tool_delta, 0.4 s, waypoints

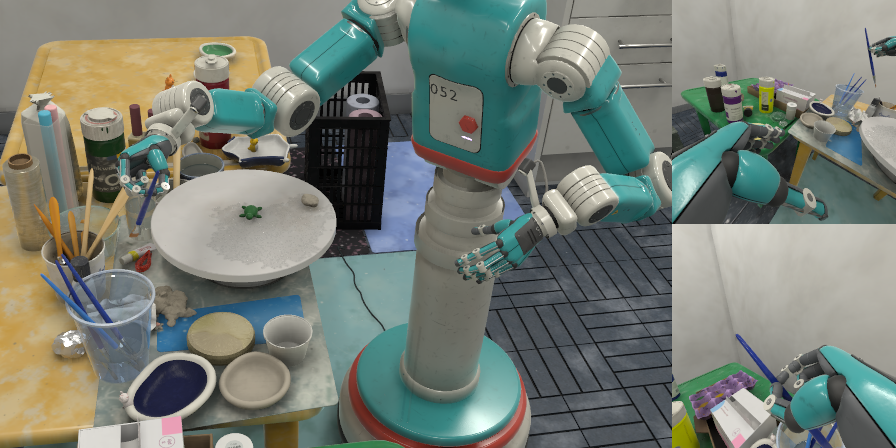R -196 535 800, 32 42 -85, -87 -22 -44, 0, tips 12 24 72, 12 34 73, 5 30 41, -6 29 37, -14 27 34. L 199 641 864, -78 53 34, 37 -4 93, 63, tips 10 8 81, 14 -69 82, 3 -70 83, -8 -70 80, -19 -69 68. Camera 793, 2 58 82, 100 -4 0

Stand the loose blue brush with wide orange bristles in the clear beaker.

R509523520491508506500t502507497i501495497m500500500r500500500l500500500 L500500500500500500500
